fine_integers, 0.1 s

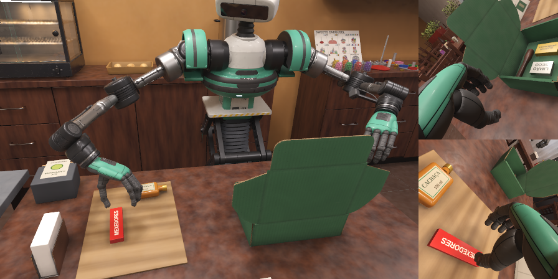R 504 -465 846, 25 4 -97, -5 100 3, 55, tips 15 12 124, 21 82 125, 4 82 125, -13 83 121, -27 85 110. L 529 244 945, 18 -18 -97, -68 69 -25, 42, tips 15 -18 125, 21 -75 125, 4 -75 125, -13 -75 122, -28 -78 109. Base. Camera 1144 -342 1331, -88 17 -44, 18 98 2
50393,-46454,84554,-713,28863,555,5477,1528,1206,12417,2138,8175,12522,418,8191,12532,-1286,8251,12124,-2706,8462,10957,52927,24409,94451,-11425,27969,-3554,4174,1519,-1816,12481,2105,-7466,12520,433,-7514,12548,-1289,-7533,12155,-2779,-7813,10925,0,0,0

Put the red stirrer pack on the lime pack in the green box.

50092,-48807,84050,-1936,28839,359,5483,1541,1221,12417,2137,8192,12523,420,8196,12529,-1285,8186,12126,-2705,8458,10959,52938,24428,94438,-11426,27976,-3557,4198,1508,-1827,12481,2102,-7477,12520,436,-7519,12544,-1286,-7537,12151,-2773,-7825,10926,0,2,0
